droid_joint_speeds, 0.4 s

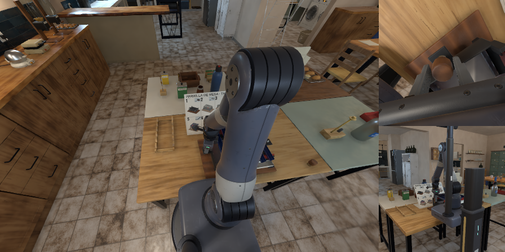R joints 1 26 122 0 31 -71, 347 -5 144, 1 0 -100, 94 -35 0, 43. Torso joints 535. Base. Head -8 52. Camera 15 143 793, 61 -9 -79, -14 -99 0

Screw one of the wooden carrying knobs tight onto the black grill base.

[0.01, 0.01, -0.02, 0.03, 0.03, -1.67, 0.97, 0.000, 0.000, 0.000, 0.000, 0.00, 0.00]
